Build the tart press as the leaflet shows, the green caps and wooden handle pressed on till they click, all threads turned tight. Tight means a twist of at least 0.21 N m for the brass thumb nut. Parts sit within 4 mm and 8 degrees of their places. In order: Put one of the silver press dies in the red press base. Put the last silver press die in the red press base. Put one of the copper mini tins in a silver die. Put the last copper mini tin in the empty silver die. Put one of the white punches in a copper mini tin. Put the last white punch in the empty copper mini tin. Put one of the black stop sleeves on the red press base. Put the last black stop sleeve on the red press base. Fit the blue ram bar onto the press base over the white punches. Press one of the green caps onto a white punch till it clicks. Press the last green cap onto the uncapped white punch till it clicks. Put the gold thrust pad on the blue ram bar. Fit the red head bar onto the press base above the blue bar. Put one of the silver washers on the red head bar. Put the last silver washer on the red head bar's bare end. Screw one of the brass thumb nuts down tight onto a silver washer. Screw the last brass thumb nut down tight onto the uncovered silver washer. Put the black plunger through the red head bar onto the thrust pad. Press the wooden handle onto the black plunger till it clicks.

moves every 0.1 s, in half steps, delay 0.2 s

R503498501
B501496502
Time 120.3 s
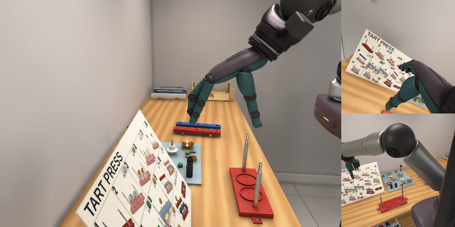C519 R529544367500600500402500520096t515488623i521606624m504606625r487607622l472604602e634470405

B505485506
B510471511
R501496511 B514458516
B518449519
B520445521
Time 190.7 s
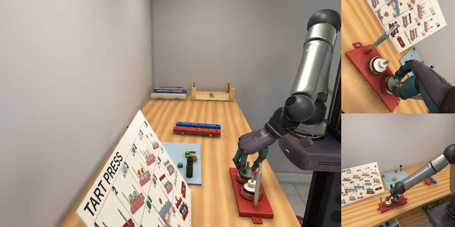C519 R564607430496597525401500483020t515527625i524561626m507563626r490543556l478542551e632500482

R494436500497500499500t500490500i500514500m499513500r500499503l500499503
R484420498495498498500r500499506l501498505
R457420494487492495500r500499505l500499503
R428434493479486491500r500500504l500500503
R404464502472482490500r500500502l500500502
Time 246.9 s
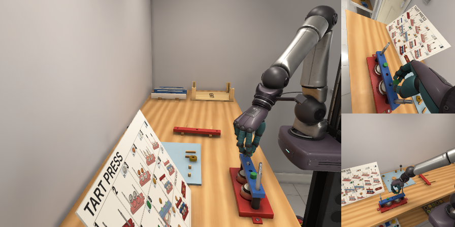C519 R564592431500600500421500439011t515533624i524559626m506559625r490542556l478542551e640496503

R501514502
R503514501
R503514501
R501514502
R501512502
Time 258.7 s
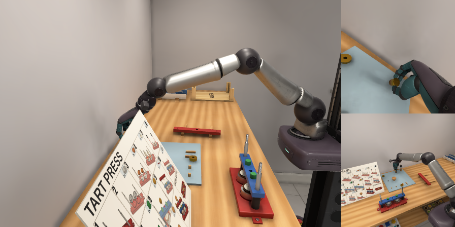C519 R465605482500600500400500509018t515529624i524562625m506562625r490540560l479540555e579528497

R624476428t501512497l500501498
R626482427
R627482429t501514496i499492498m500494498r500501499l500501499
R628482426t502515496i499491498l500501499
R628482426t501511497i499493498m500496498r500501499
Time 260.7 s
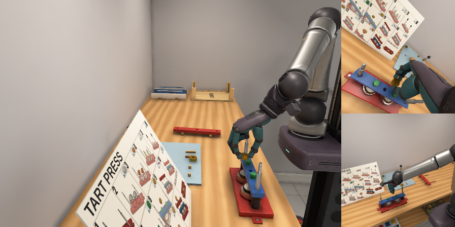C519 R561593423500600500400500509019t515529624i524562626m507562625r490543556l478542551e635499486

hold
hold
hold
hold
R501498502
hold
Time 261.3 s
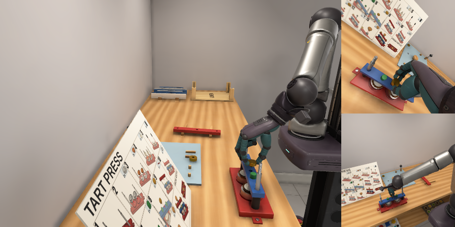C519 R564596422500600500400500509019t515529624i524562626m506562625r490543556l478542551e635499485

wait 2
R499502503
R499504503
R498510505
R500512504
R502514504
R501514502
R503514501
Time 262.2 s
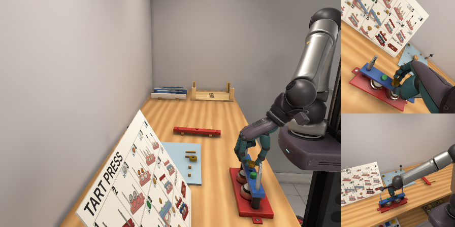C519 R563597422500600500400500509019t515529624i524562626m506562625r490543556l478542551e635499484

R501512502
R501512502
R501512502
hold
hold
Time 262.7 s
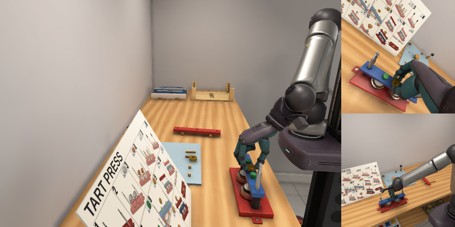C519 R563600422500600500400500509019t515529624i524562626m506562625r490543556l478542551e634500483

Rt500512497i499492497m501495498
Rt500513496i498491497
Rt501515496i498491497m500494498
hold
Rt501507498i500496499m500497499
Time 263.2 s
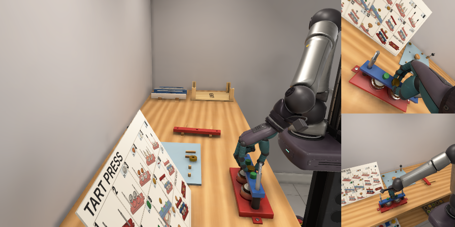C519 R563601422500600500400500509018t514529624i524562625m507562625r490543556l478542551e634500482

R503498501t500499500i501500500m501500500
R501496502t500498500i500502500m500503500
R501492502t500496500i500505500m500505500
R499482503t500489500i500514500m500514500r500498502l500499502
R498466505500502500500t501478500i500524500m500524500r500499504
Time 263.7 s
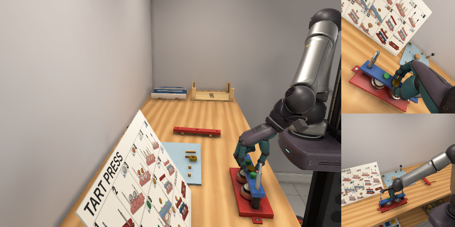C519 R563601422500600500400500509021t514527624i524563626m507562625r490543556l478542551e634500482

R486450514500506500500i499521500m500521500r501497504l501498506
R470440527500514500500r500499506l501499503
R446448548500524500500r500499503l501498503
R421464567500534500500i500501500r500500502l501499503
R408484583500542500500r500500502
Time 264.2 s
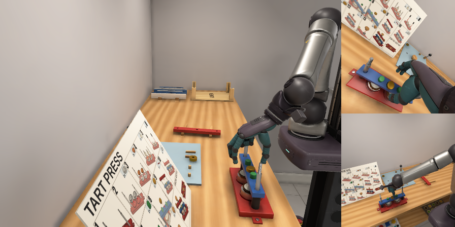C519 R560593425500600500401500514069t515505624i523589626m507588625r490540562l478540556e635499486

R405500590500546500500l500500502
R414510596500548500500r500500502
R424514600501548502500r500500502l500500501
R439516605501548502500
R451516607499548503500
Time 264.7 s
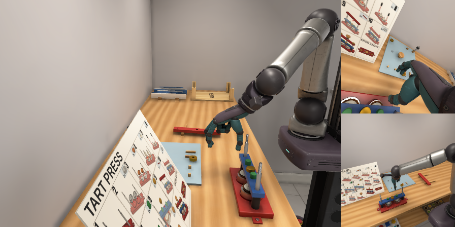C519 R544591439501600500408501540071t515504624i523589626m507589625r490540565l479539559e630500484

R463516610500548500500
R471514613500548500500
R480514614500548500500
R489516617501548502500
R496516618501548502500
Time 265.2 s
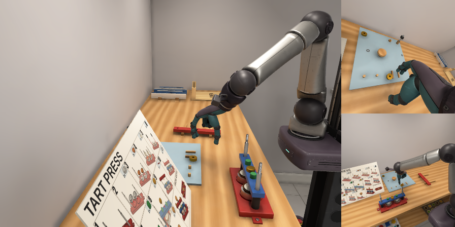C519 R533594461500600500427501568071t515504624i523589626m507589625r490540566l479539559e625502482

R503514620501548502500
R506514621500548500500
R509516622500548500500
R509516622502548499500
R508516620502548499500
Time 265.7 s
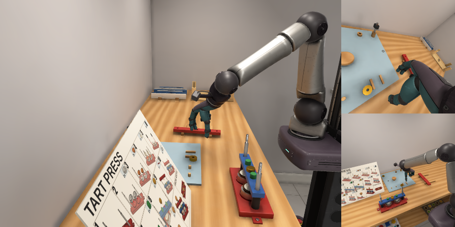C519 R532598485500600500454500589071t515504624i523589626m507589625r490540566l479539559e622502483

R508514620500548500500
R506514621500548500500
R508516620500546500500
R506520616500544500500
R508524605500540500500
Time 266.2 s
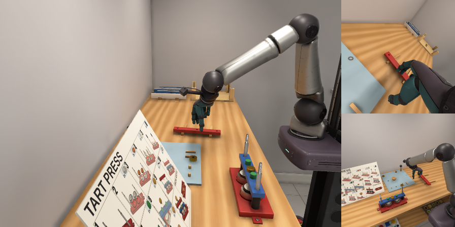C519 R533601509500600500487500599071t515504624i523589626m507589625r490540566l479539559e616504484

R507530592500536500500
R506536569500528500500
R504538548501518502500
R502530527503510501500
hold
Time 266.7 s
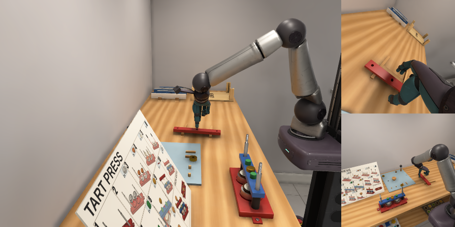C519 R534607530500600500514500599071t515504624i523589626m507589625r490540566l479539559e606508486

R502506504500502500500
hold
hold
hold
hold
R503514501t500509500i500494499m500493500
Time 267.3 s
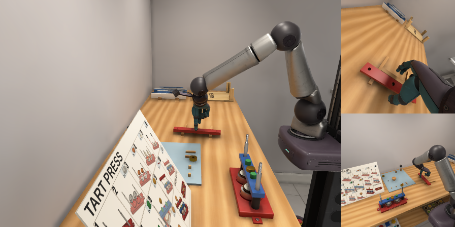C519 R534611533500600500519500598071t515504624i523589626m507589625r490540566l479539559e603510486

R503528503t500514500i500489499m500488500
R505538502t500513500i500488500m500488500
R503534503t500511500i500487500m500488500
R503522501t500509500i500489500m500488500
Rt500509500i500489500m500489500
Rt500508500i500496500m500495500
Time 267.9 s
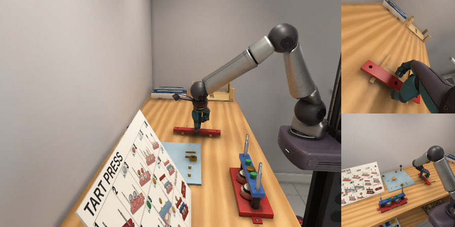C519 R534616533500600500519500598042t515518624i524576625m507575625r490540566l479539559e600512485

R503500501t500497500i500496500m499500500
Rt501511498i499495499m499494498r500500499l500500499
Rt502524492i499489497m499487495r500500497l501500497
Rt504535487i498485495m500483493
Ri498485495r500500497l501501497
R503500501t504534487i498483494m499482492r500500497l501500497
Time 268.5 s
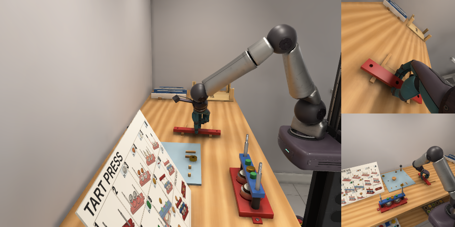C519 R534617533500600500519500598027t515525624i524566625m506567625r490540564l479539558e600512484

Rl500500498
Rr500500497l500500498
Rt503533488i498484495m499482493l500500498
Rt503531488m499483493r500501497l500501498
Rt503530489i498485495m500484494l500501498
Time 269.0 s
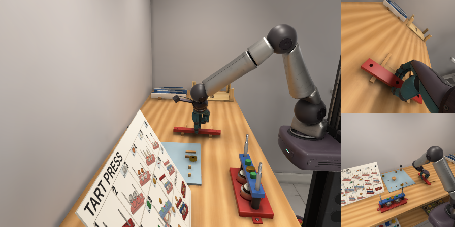C519 R534617533500600500519500598026t515525624i524566625m506566625r490540560l479539554e600512484

Rt503528490i498486496m500485494
R504490494500496500500t502526491i498487496m500486495r499501499l500501499
R508472484500492500500t502525492
R513452462500482500500i498488496m499487495r500501499l500501499
R519436436500472500500t502524493i498488497r500501499
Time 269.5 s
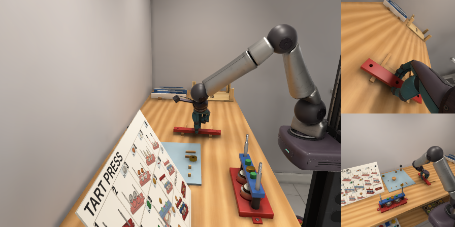C519 R534617532500600500518500598027t515525624i524566625m507566625r490541557l478541551e600512484

R525430414500462500500t502523493
R529430397500456500500i498489497r500501499
R531434390500452500500
R531438386500450500500t502525492i499488496
R531442386500450500500t502527491i499486496m499485494
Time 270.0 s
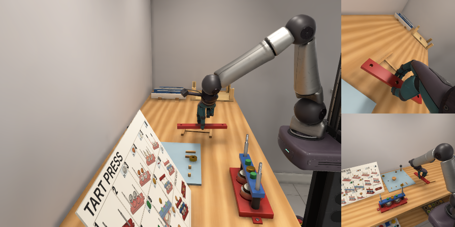C519 R539603515500600500492500600027t515525624i523566625m506566626r490543556l478542551e618503485

R533444385500450500500t502528490i498486495
R533446385498450501500t502529490
R533444385498450501500
R533444385498450501500
R533444385500450500500t503530489i499485495m500484493
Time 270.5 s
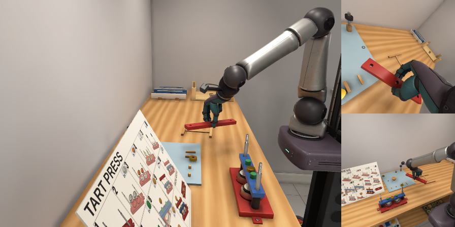C519 R545592491500600500457500590026t515525624i523566625m506566626r490543556l478542551e634498492

R533444385500450500500
R533444385499450498500m499484493
R533444385499450498500
R533444385500450500500
R533446385498450501500t502528491i498487496m499485494
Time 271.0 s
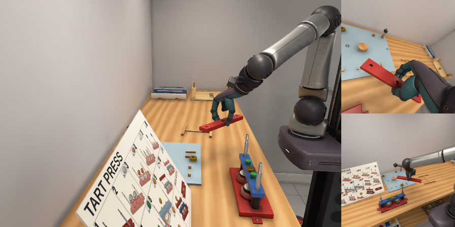C519 R551581467500600500428500570026t515525624i524566625m506566626r490543556l478542551e641496497

R531444386498448501500t502527491
R533448385498448501500t502526491m500486494
R533452385500450500500t502525492i498488497
R533466385500450500500t502524493m500487495
R530484388499452498500m499487495
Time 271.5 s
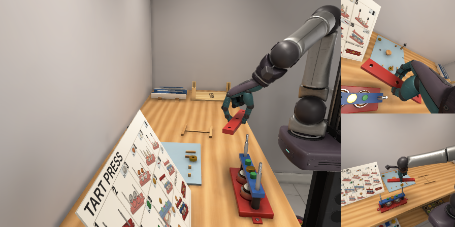C519 R558570443500600500408499540027t515525624i524566625m507566626r490543556l478542551e642496498

R529510402497456499500t502523493i499489497
R522536422498466501500t502522493m499488495
R516552448498476501500i499490497
R509554470t502526492i498488496m499486494
R506544489t503529490i498486495m499485493
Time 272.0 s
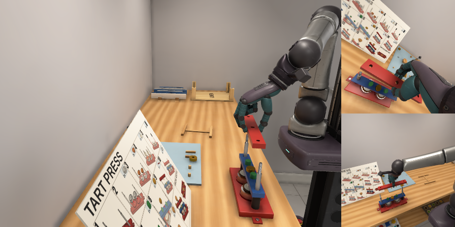C519 R563573423500600500401500512027t515525624i524566625m507566626r490543556l478542551e640497493

Rt503530489m499484493
R503510501500498500500t503531489i498485495
Rt503533488m499483493
hold
Rt503532488m499484493
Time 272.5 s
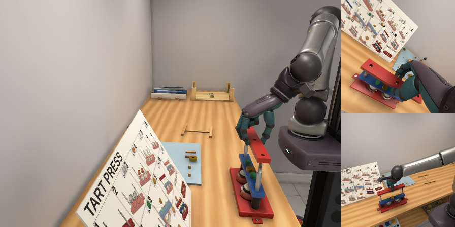C519 R563579422500600500400500509026t515525624i523566625m507566625r490543556l478542551e639497491

Rt503530490i498486496m499485494
Rt502528491i499487496m499486494
R501496502t502526491i499488496
Rt502525492m500487495
Rt502524493i498489497m500488495
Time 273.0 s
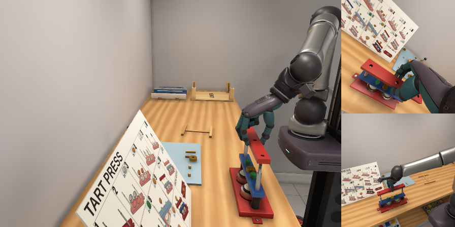C519 R563579422500600500400500509027t515525624i524566625m506566625r490543556l478542551e639497491

R502496504
hold
hold
R501500502498500501500t502525492m499487495
R499504503496502502500t502527491i499488496m499486494
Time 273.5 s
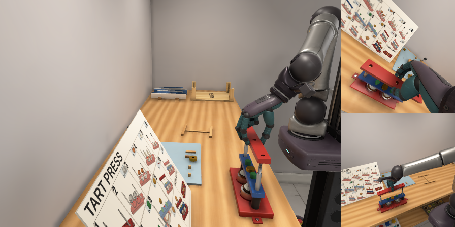C519 R563579422500600500400500509027t515524624i523566625m507566625r490543556l478542551e639497491

R497508503t503528491i499487496
R499510503t503530490i498486496m499485494
R502512504t503530489i498486495
R502512504
R502512504t503529490
